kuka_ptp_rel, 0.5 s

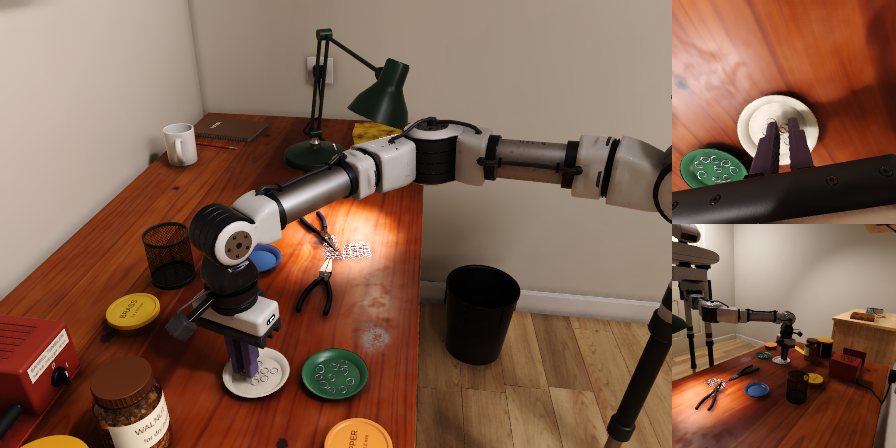R joints 23 86 -91 75 88 -89 -21, 828 152 29, -3 0 -100, 95 -30 -3, 12. Torso joints 565. Camera 610 672 596, 14 -85 -51, -99 -16 0

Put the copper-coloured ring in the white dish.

PTP_REL {A1 -0.12, A2 -0.78, A3 -0.32, A4 -0.31, A5 -0.64, A6 0.49, A7 -0.14}
GRIP(26.6)
